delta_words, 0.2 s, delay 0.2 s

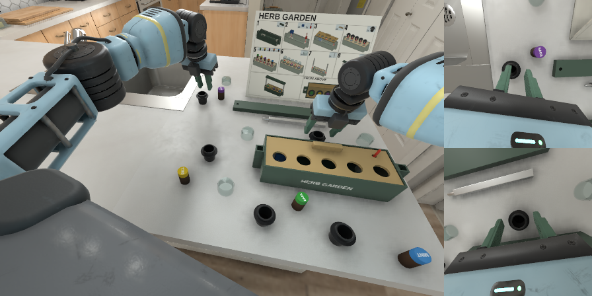R 289 374 418, 3 96 27, 99 2 -17, 62. L -62 352 644, 12 96 24, 91 -1 -42, 28. Base. Head 26 47. Camera 1343, 0 73 68, 100 0 0

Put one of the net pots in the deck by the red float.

R down 5 tipaway 0 L right 0 B500500500 E499499
